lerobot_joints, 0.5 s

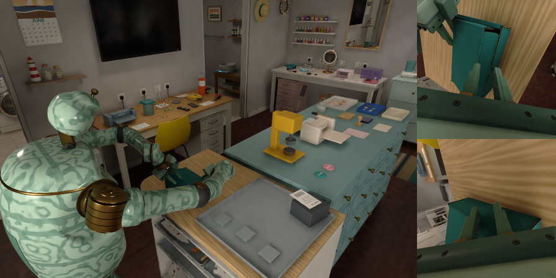R joints 76 9 -81 39 137 -64 22, 632 5 56, 10 74 -66, 13 -67 -73, 26. L joints 86 18 -88 115 90 -118 44, 458 16 143, 50 -1 -87, -86 1 -50, 23. Torso joints 347. Base. Camera -107 -844 844, 60 67 -44, 73 -68 -3
{"right_j1.pos": 76.0, "right_j2.pos": 9.3, "right_j3.pos": -80.6, "right_j4.pos": 38.7, "right_j5.pos": 137.0, "right_j6.pos": -64.1, "right_j7.pos": 21.9, "right_grip.pos": 23, "left_j1.pos": 86.1, "left_j2.pos": 17.5, "left_j3.pos": -88.2, "left_j4.pos": 115.3, "left_j5.pos": 90.0, "left_j6.pos": -117.6, "left_j7.pos": 43.7, "left_grip.pos": 21, "t1.pos": 347.5, "forward.pos": 0.0, "left.pos": 0.0, "turn_left.pos": 0.0}

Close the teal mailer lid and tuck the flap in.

{"right_j1.pos": 76.0, "right_j2.pos": 9.3, "right_j3.pos": -80.6, "right_j4.pos": 38.7, "right_j5.pos": 137.0, "right_j6.pos": -64.1, "right_j7.pos": 21.9, "right_grip.pos": 23, "left_j1.pos": 83.1, "left_j2.pos": 16.0, "left_j3.pos": -83.9, "left_j4.pos": 99.5, "left_j5.pos": 89.6, "left_j6.pos": -110.3, "left_j7.pos": 26.1, "left_grip.pos": 0, "t1.pos": 347.5, "forward.pos": 0.0, "left.pos": 0.0, "turn_left.pos": 0.0}
